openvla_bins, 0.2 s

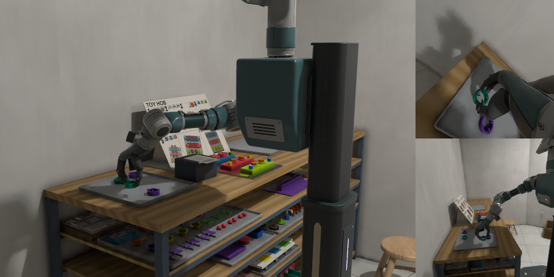R -248 137 1480, 1 98 20, -84 -10 53, 34, tips 15 21 124, 23 71 125, 6 70 125, -10 40 60, -21 39 54. Base. Camera 484, 0 -98 -20

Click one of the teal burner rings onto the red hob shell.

146 108 144 126 122 127 51 128 128 128 128 128 128 128 128 128 128 128 127 127 129 126 128 128 128
